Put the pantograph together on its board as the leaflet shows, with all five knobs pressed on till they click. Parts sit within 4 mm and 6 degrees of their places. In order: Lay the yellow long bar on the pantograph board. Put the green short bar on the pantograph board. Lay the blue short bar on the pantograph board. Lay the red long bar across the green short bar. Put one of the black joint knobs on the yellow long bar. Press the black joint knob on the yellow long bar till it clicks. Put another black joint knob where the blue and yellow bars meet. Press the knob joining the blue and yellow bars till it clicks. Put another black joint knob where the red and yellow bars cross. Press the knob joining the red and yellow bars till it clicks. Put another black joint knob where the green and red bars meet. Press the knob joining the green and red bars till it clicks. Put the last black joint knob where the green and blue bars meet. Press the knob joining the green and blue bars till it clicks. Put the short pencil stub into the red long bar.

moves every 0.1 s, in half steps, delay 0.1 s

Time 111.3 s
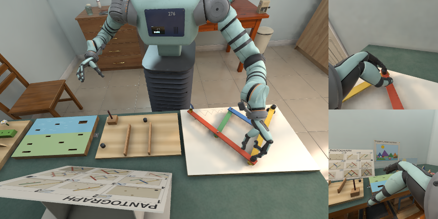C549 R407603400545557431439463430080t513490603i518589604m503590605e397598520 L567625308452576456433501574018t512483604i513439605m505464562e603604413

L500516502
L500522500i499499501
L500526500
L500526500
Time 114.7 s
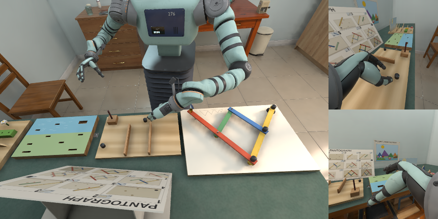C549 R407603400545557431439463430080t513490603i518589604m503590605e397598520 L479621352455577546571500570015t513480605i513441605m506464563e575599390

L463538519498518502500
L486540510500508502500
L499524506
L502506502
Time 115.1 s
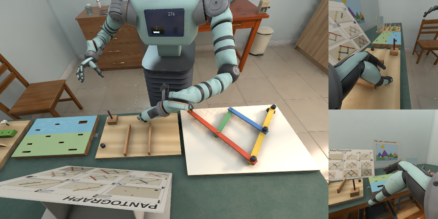C549 R407604400545557431439463430080t513490603i518589604m503590605e397598520 L470629357463577552581500558015t513480605i513441605m506464563e565602390

L502498500
hold
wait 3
L504498501
hold
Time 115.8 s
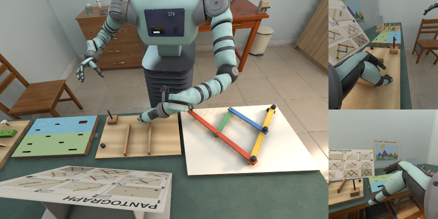C549 R407603400545557431439463430080t513490603i518589604m503590605e397598520 L470630357462577552581500558015t513480605i513441605m506464563e565602390

hold
hold
L504510501
L504522501
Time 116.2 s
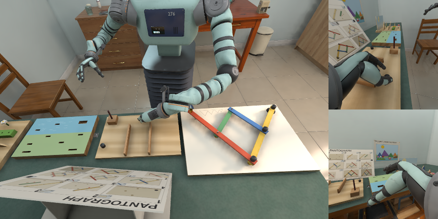C549 R407603400545557431439463430080t513490603i518589604m503590605e397598520 L470631357462577552581500558015t513480605i513441605m506464563e565602390

L502524500
L502520502
L504512503
hold
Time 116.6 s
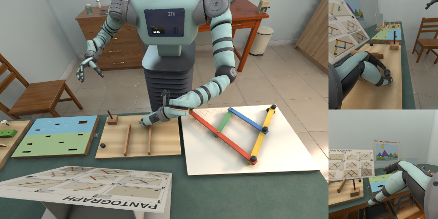C549 R407604400545557431439463430080t513490603i518589604m503590605e397598520 L470636357462577552581500558015t513480605i513441605m506464563e564604392

hold
Lt500496500i500502500
Lt500494500i500504500
Lt500494500
Lt500495500i500504500
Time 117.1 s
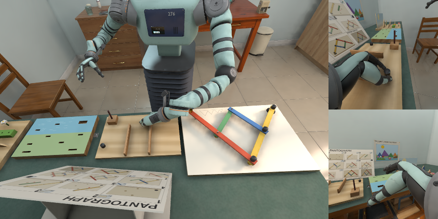C549 R407604400545557431439463430080t513490603i518589604m503590605e397598520 L470637357462577552581500558010t513477605i513443605m506464563e564604392

Lt500495500i500504500
Lt499495500i500504500
Lt500499500i500501500
Lt500495498i501505498m500500499
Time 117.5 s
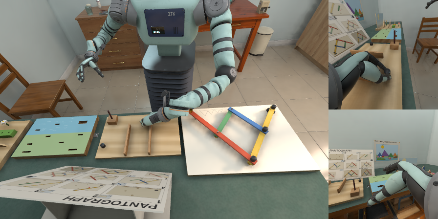C549 R407603400545557431439463430080t513490603i518589604m503590605e397598520 L470637357462577552581500558005t513473605i513446606m506464563e564604392

Lt501492497i502508497m500500497
Li501508498
Lt501491497i501508498m500500497
Lm500500497
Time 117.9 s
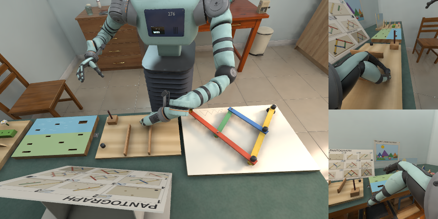C549 R407604400545557431439463430080t513490603i518589604m503590605e397598520 L470637357462577552581500558004t513472604i513447605m506464560e564604392

hold
Li501509498m500500497
hold
L502492500m500500497
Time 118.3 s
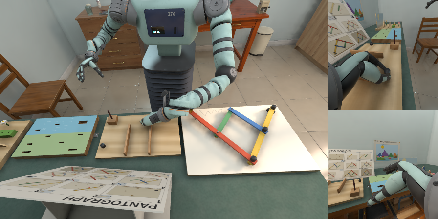C549 R407604400545557431439463430080t513490603i518589604m503590605e397598520 L470637357462577552581500558003t513471604i513447605m506464557e564604392

L502468500
L502444502
L502440502m500499498
L502450502
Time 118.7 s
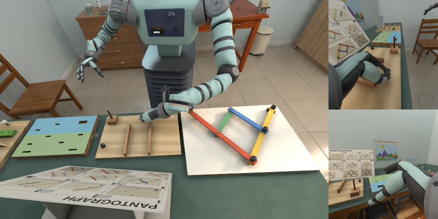C549 R407603400545557431439463430080t513490603i518589604m503590605e397598520 L470629357462577552581500558003t513472604i513447605m506464555e565602390

L502470500
hold
hold
hold
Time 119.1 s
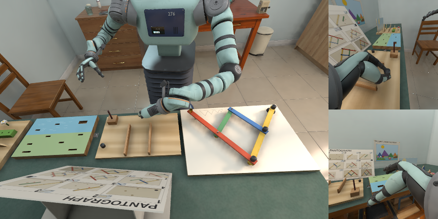C549 R407604400545557431439463430080t513490603i518589604m503590605e397598520 L470624356462577552581500558004t513472604i513447605m506463553e566599388

L531486495500488500500
L565476485500474500500
L584474482500466500500
L590476481500464500500e581498528
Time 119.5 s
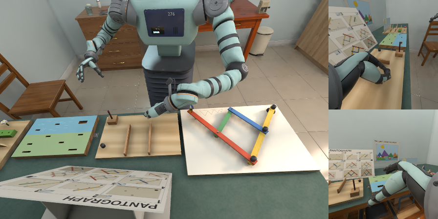C549 R407604400545557431439463430080t513490603i518589604m503590605e397598520 L479621354456577546573500569004t513472604i513447605m506463553e574599389

L590480479500464500500e576498534
L590486477502462500500e571496537
L590492477502462500500e567496540
L590498479500464500500
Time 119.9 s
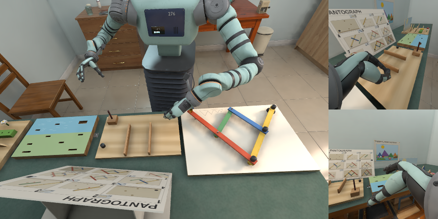C549 R407603400545557431439463430080t513490603i518589604m503590605e397598520 L499617348444577532550500587004t513472604i513447605m506463553e592598397

L590500481500462500500
L588500481500462498500
L588500479500462498500
L588500479500462500500
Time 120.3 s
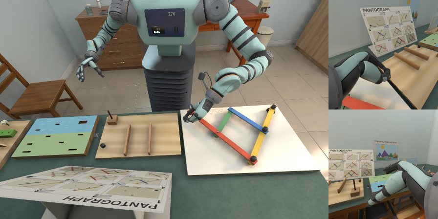C549 R407603400545557431439463430080t513490603i518589604m503590605e397598520 L518618342438577515523500597004t513471604i513447605m506463553e605597406

L586500478500462500500
L588502479500462498500e526504540
L584508480500464500500
L576516481500468500500
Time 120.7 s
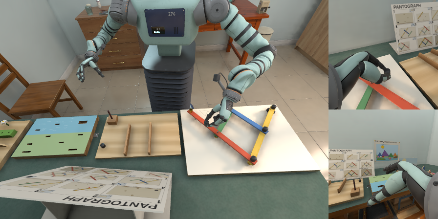C549 R407603400545557431439463430080t513490603i518589604m503590605e397598520 L538618336436577496494500600004t513471604i513447605m506463553e613596416

L552526488500476498500
L529534494498486498500
L512522498t501492498i502510497
L502506500500498500500
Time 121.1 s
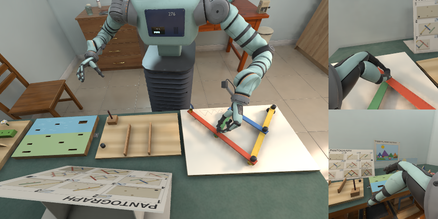C549 R407603400545557431439463430080t513490603i518589604m503590605e397598520 L548625333437577486479500598004t513471604i513447605m506463553e615598422

hold
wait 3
L500496502
L498496502
hold
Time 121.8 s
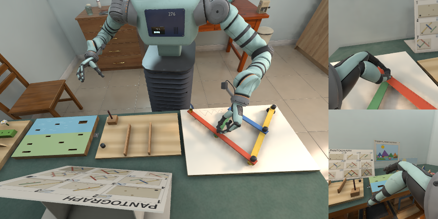C549 R407603400545557431439463430080t513490603i518589604m503590605e397598520 L548625333437577486479500598004t513472604i513447605m506463553e614599422

hold
hold
L502498502
L501500504
L502502502
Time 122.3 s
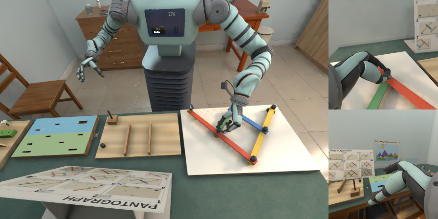C549 R407603400545557431439463430080t513490603i518589604m503590605e397598520 L548625333437577486479500598004t513472604i513447605m506463553e614599422

L500504502
L500510502
L502512502
L502508502
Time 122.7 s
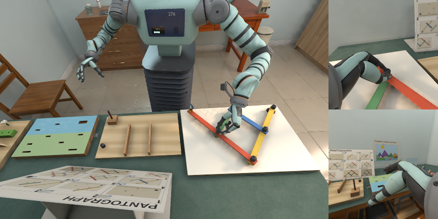C549 R407603400545557431439463430080t513490603i518589604m503590605e397598520 L548627333437577486479500598004t513472604i513447605m506463553e614600423

hold
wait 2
Lt501496499i501505499
Lt501500500i500501500
Lt500501500i500499500
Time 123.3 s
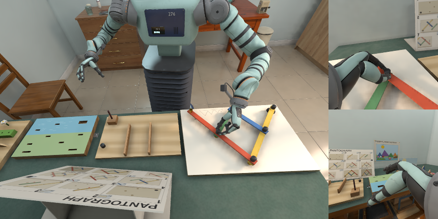C549 R407603400545557431439463430080t513490603i518589604m503590605e397598520 L548628333437577486479500598004t513472604i513447605m506463553e614601423

Lt500502500i500498500
Lt500502500i500498500
Lt500503500i500497500
Lt500506500i500496500m500501503
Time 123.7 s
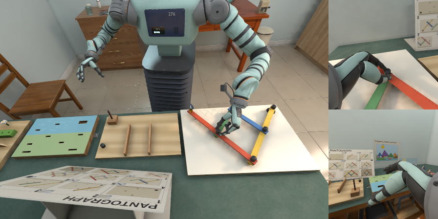C549 R407603400545557431439463430080t513490603i518589604m503590605e397598520 L548628334437577486479500598008t513474605i513445606m506463553e614601423

Lt499505500m500500505
Li499498500m500500505
Lm500500505
Lm499500504
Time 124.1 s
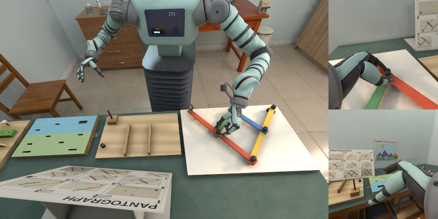C549 R407603400545557431439463430080t513490603i518589604m503590605e397598520 L548628333437577486479500598014t513480605i513441606m506463557e614601423

Lm499500502
L499486504m500500502
L497468506
L496464514
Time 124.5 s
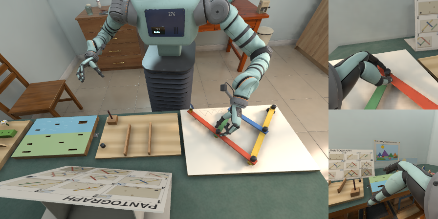C549 R407603400545557431439463430080t513490603i518589604m503590605e397598520 L548627334437577486479500598015t513480605i513441606m505463561e614600423

L494476527m500500501
L494494527
L496504514
L499512504
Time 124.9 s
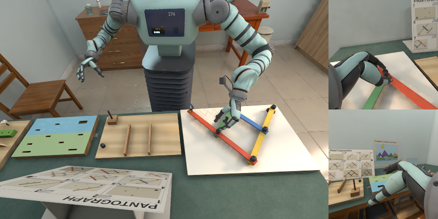C549 R407603400545557431439463430080t513490603i518589604m503590605e397598520 L547623338438577486478500598015t513480605i513441606m506463562e616599425

L500518502
L500520502
L500526502i499498500
L500530502i498498500
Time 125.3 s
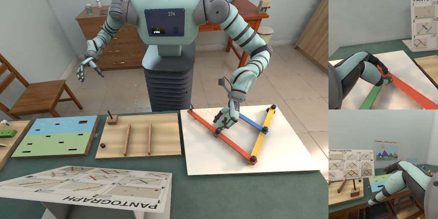C549 R407603400545557431439463430080t513490603i518589604m503590605e397598519 L547625338437576485479501598014t513480605i514442605m505463562e615600426

Li498498500
Li498498501
Li497498501
hold
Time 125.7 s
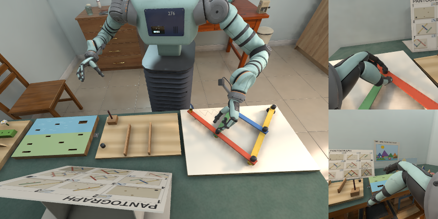C549 R407603401545556431439463430080t513490603i518589604m503590605e397598519 L547625338437576484478503598015t513480605i515442604m505463562e615601426

Rm500499500 Li496497502
Ri498500500m500487500
Ri497500500m500460488 Li495497502
Ri496500500m501453471 Li495497501
Ri497500500m502463460 Li494497500
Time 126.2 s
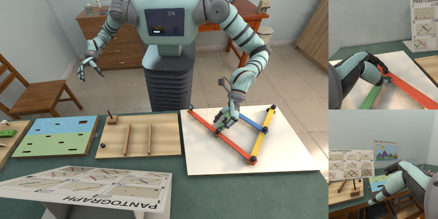C549 R407603401545556431439463430079t513490603i516589604m503574604e397598519 L547625339437576483478503598014t513480605i515442606m505463562e615601427

Ri498500500m502483468 Li494496500
hold
Li494497500
Li494497500
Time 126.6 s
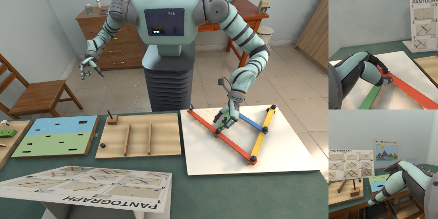C549 R407603401545556431439463430060t513489603i513589604m505537564e397598519 L547625339437576483479504598015t513480605i514442606m505463562e615601427

Rm500500499 Li493496500
R507500479504496501500t500505501i500495501 L500512498
R513506451508490501500t500511501i500489501 L500482498i494496500
R516512434510486501500t500512501i500489501 L513454510
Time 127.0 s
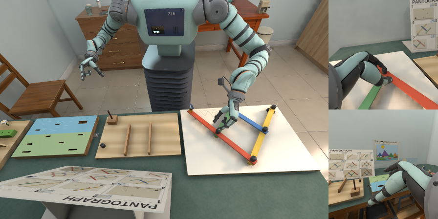C549 R407604400546557432440464429059t513490604i513588604m505537563e396598518 L547625339437576484479503598015t513480605i512440606m505463562e615601426

R516512432510484501500t500513500i500488500 L533436533502502500500i498501499
R516510436510484501500t500512500i500487500 L552440556502504500500i501503499
R517508440510484499500t500512500i500487500 L562450570502504500500i501503499
R517510438512484500500t500513500i500488500 L566456574500506500500i501502500
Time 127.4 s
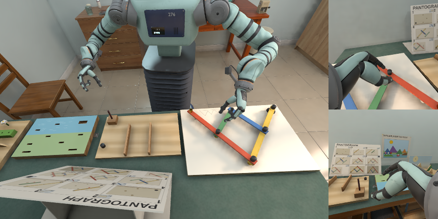C549 R411607384553562442449469420036t513506605i513572605m505537562e384599500 L554614345437577486479500598016t513480605i512439606m505463562e624590431

R516512434512484502500t500503500i500497500 L566460572500506500500
R516514432512484502500t501514498i501487498m500500498 L566460571500506500500e526436595
R516514434510484499500t500499500i500497500m499500500 L566460572502506500500e513456601
R516512436510486499500t500503500m500500501 L566460574502506500500e503468602
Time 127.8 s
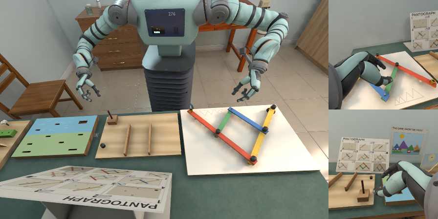C549 R415610370559567455460476412020t513516604i513561605m505537562e375594480 L568605360437577488483501598015t513480605i513440606m505463562e633574451

R514512435512486502500t500507499i500494499m500500501 L566460574
R516512436512484502500t501522494i502480493m500500498 L568460573500504500500
R516512434510484499500t500502500i500498500m500500499 L568460573500506500500
R516512434510484499500t500494501i499508502m500500501 L568460573500506502500
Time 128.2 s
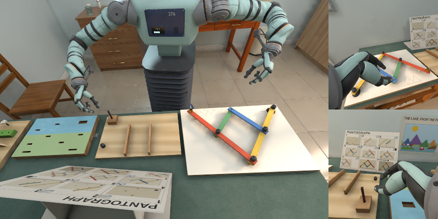C549 R419614355564570468470484406005t513526603i514551603m505537562e373589461 L583597376437577490485500599015t513480605i513440606m505463562e632570473

R516512434510486501500t499488503m500500501 L568460573500506502500
R516514436510486501500m500500501 L563462568500506500500
R517516438510486501500 L554466559e476512541
R517518442510486501500 L538476542500504500500
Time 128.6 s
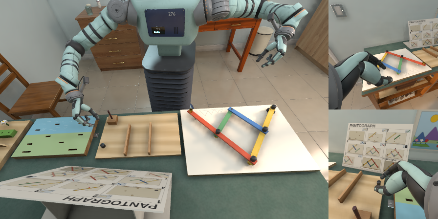C549 R422617341567572481482491402014t513521604i513558605m505537562e377588443 L598589391436577492489501599015t513480605i513440606m505463562e626570490

R514522445508488501500 L517488521
R513528453506490501500
R509534465506492501500 Le499510496
R507536479504494501500
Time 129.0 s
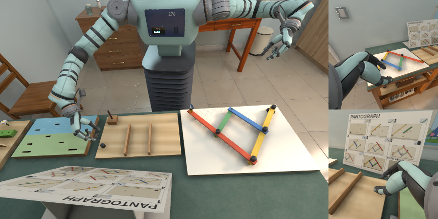C549 R425623329568573493492498400015t513519605i513559605m505537562e386590428 L603586396436577493490501600015t513480605i513440606m505463562e623572493

R503536490
R500528498
R500512502 L500496502
hold
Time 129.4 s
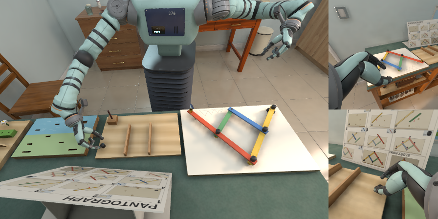C549 R426630326568573496495500400015t513519605i513559605m505537562e393593423 L603586397436577493490500600015t513480605i513440606m505463562e623573493

hold
hold
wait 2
R497494504
hold
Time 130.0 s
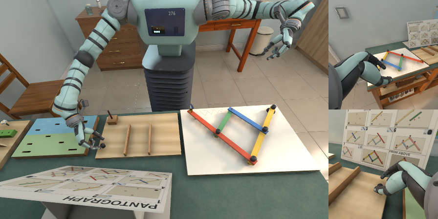C549 R426631326568573496495500400015t513519605i513559605m505537562e393593423 L603586396436577493490500600015t513480605i513440606m505463562e623573493

hold
hold
R500510502
R498522502
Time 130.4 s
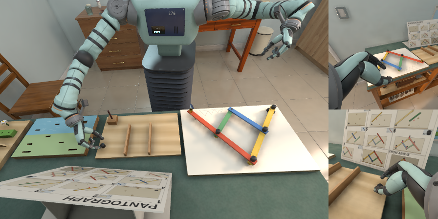C549 R426631326568573496495500400015t513519605i513559605m505537562e392593424 L603586396436577493490500600015t513480605i513440606m505463562e623573493

R498524502
R499522504
R499512504
hold
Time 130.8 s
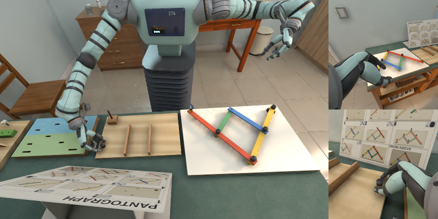C549 R426636326568573496495500400015t513519605i513559605m505537562e395595423 L603586396436577493490500600015t513480605i513440606m505463562e623573493

hold
Rt500504500i500497500
Rt500506500i500495500
Rt499506500i500495500
Rt499505500i500495500
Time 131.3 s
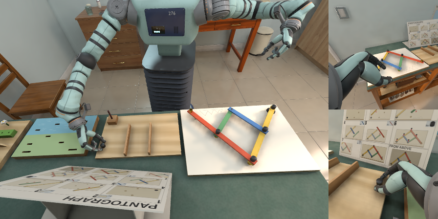C549 R426636326568573496495500400010t514523605i513556606m505537562e395595423 L603586396436577493490500600015t513480605i513440606m505463562e623573493

Rt499505500i500495500
Rt499505500i500494500
Rt499503499i500497499
Rt500507497i501493497m500500498
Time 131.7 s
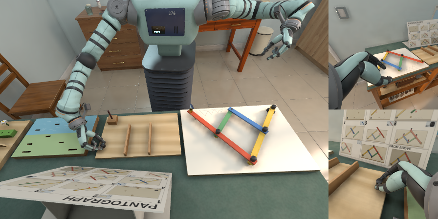C549 R426636326568573496495500400006t513526605i513553606m505537562e395595423 L603586396436577493490500600015t513480605i513440606m505463562e623573493

Rt501510496i502490496m500500497
Rt500507498i501494498
Rt500504499i501497499m500500497
Ri500497499m500500497
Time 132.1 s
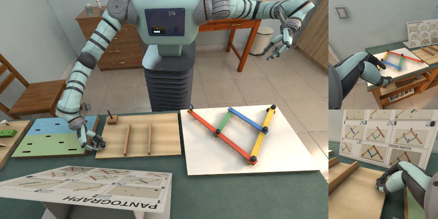C549 R426637326568573496495500400005t514526604i513552605m505537560e395595423 L603586396436577493490500600015t513480605i513440606m505463562e623573493

hold
R500492502
R500470502
R500444502
R500440502i501495499
